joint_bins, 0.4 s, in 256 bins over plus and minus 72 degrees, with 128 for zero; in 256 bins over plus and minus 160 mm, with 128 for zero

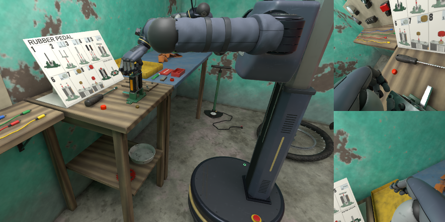R joints 28 52 0 139 36 -90 103, 511 -286 1089, 65 50 -57, 64 -76 7, 96, tips 15 -12 123, 21 106 124, 4 106 125, -13 107 122, -28 104 102. L joints 89 21 -91 95 56 -107 117, 574 104 919, 0 0 -100, -67 -74 0, 6, tips 18 -32 107, 18 -62 107, 6 -43 74, -10 -40 66, -21 -39 59. Torso joints 629. Base. Camera 271 870 1190, 16 -86 -48, -98 -20 3

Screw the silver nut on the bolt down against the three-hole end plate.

128 128 128 128 128 128 128 255 128 128 128 128 128 128 128 128 128 128 128 128 128 128 128 130 128 125 128 130 130 129 0 128 124 128 128 131 128 128 128 128 128 128 128 128 128 128 128 128 128 128
